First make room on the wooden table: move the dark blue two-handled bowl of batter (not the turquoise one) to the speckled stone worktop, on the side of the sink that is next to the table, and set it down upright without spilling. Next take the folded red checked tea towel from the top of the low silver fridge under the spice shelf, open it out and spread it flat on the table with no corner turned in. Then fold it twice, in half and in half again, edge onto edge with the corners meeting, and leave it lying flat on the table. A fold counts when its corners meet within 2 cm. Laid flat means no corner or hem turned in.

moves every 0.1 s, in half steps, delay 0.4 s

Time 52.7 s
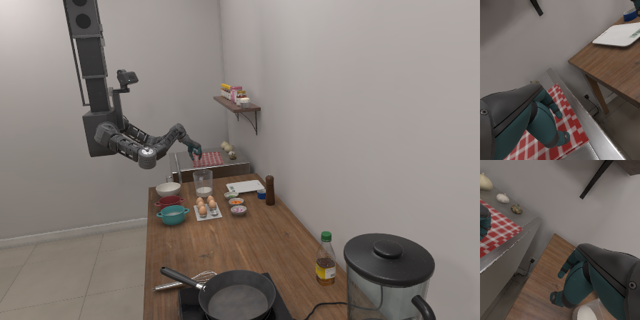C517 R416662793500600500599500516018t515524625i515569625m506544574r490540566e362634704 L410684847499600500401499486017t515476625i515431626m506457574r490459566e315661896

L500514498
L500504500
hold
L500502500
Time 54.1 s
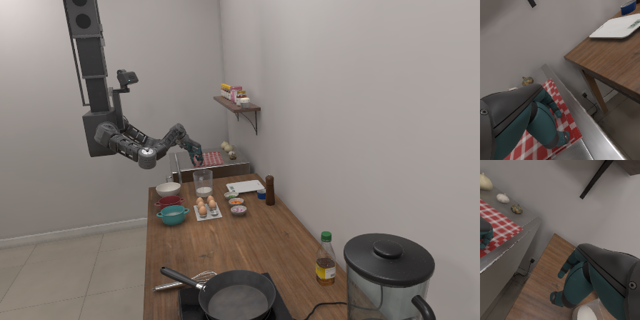C517 R416662793500600500599500516018t515524625i515569625m506544574r490540566e362634704 L410691847500600500401500487015t515474624i516431625m506457574r490459566e313663895

Lm500500502
Lt499514503i498488503
Lt499507501i499495501m500500502
Lt500504500
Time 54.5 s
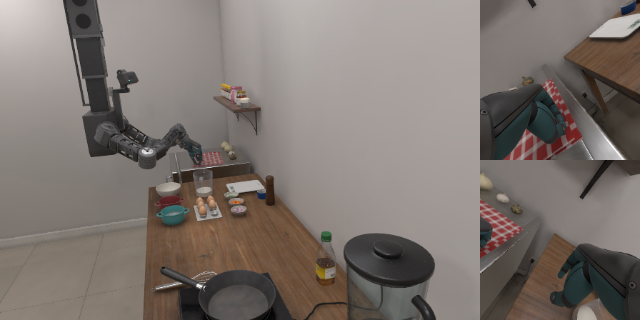C517 R416662793500600500599500516018t515524625i515569625m506544574r490540566e362634704 L410691847500600500401500487000t516461622i517443622m506457571r490459563e313663895

L500502500t500503500i500497500
Li500497500
Lt500502500
hold
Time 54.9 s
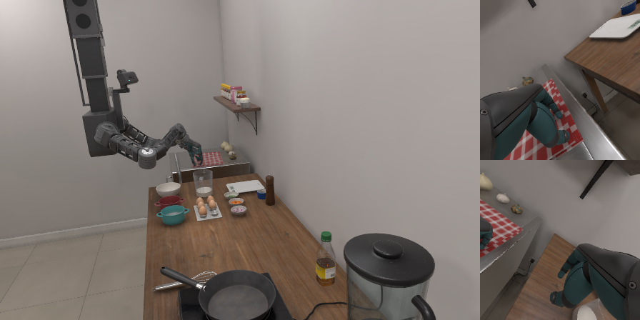C517 R416662793500600500599500516018t515524625i515569625m506544574r490540566e362634704 L410691847500600500401500487016t515475625i515432626m507457574r490459566e313663895

hold
Lt500496500i499503500
Lt500495500i499504500
Lt500495500i500505500
Lt501495500i501506500
Lt501495500i501506500
Lt500495500i501506500
